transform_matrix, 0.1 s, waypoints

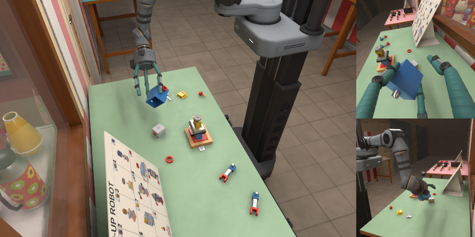R 591 68 146, 10 85 -52, 84 20 50, 89. Base. Camera 698 963 881, -18 -69 -71, -96 28 -3
matrix: -0.532 0.840 0.105 0.591 0.486 0.202 0.850 0.068 0.693 0.503 -0.516 0.146; gripper: 0.089
base: 0.000 0.000 0.000

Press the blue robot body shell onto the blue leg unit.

matrix: -0.263 0.943 -0.202 0.565 0.579 0.322 0.749 0.122 0.772 0.080 -0.631 0.149; gripper: 0.051
